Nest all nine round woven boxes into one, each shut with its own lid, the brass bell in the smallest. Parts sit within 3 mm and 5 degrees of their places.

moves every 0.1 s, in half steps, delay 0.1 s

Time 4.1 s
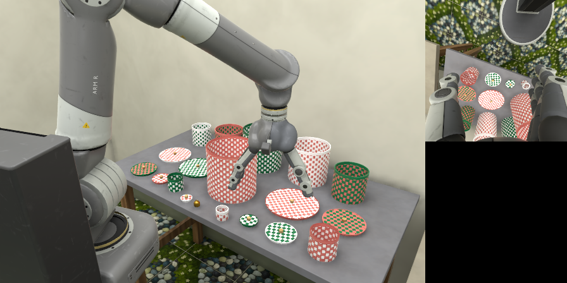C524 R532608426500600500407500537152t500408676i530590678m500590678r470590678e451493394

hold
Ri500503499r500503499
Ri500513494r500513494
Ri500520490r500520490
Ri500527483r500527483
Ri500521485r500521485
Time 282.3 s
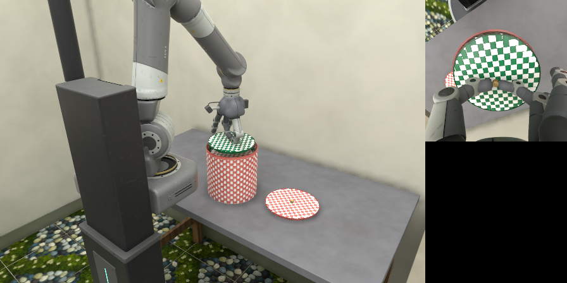C524 R514625531500600500466500594010t500481658i530613665m500515659r470614665e464493474

R500516500
R500508500
hold
hold
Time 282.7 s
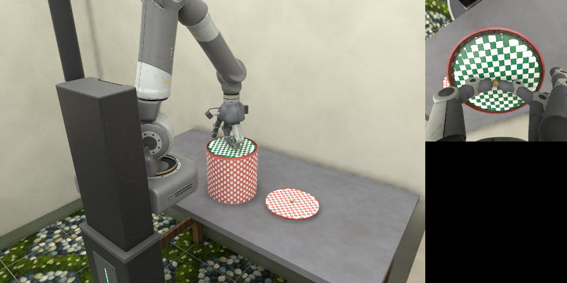C524 R514629531500600500466500594010t500481658i530613665m500515659r470614665e468493474

hold
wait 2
R500506500
R499512497
R499512497
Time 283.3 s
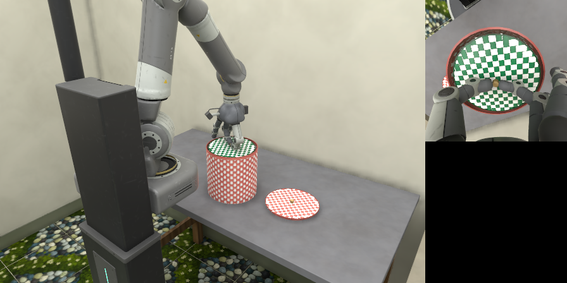C524 R514629531500600500466500594010t500481658i530613665m500515659r470614665e469493474

R500510500
hold
hold
hold
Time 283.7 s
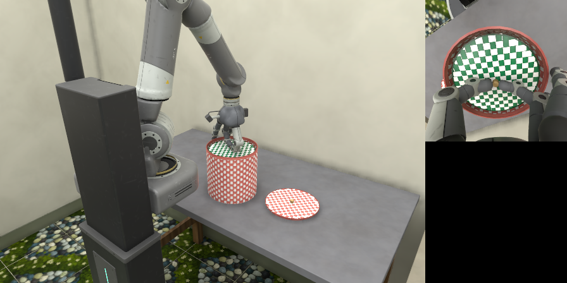C524 R514632531500600500466500594010t500481658i530613665m500515659r470614665e471494474

Rm500499500r500500501
Rr500500501
Rt500499500m500501500r500499500
Rt500498500m500502500r500501499
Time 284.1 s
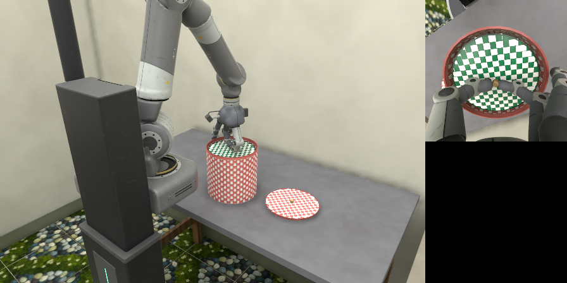C524 R514632531500600500466500594010t500481658i530613665m500515660r470615665e471494474

Rr500500499
hold
Ri500505497r500504497
R500498500t500497500i500508494m500504500r500508494
R500484500t500496500i500508494m500506500r500508494
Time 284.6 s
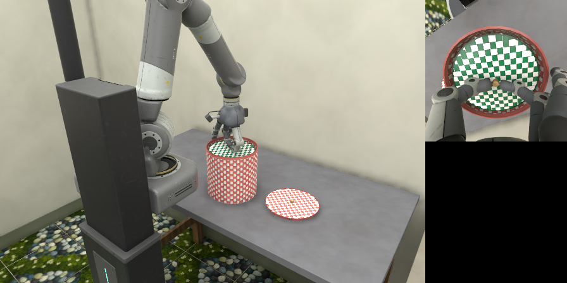C524 R514632531500600500466500594014t500479658i530617663m500517660r470616663e471494474

R503464499i500506495m500505500r500506495
R513446492
R530438484r500502498
R560456471i500501499
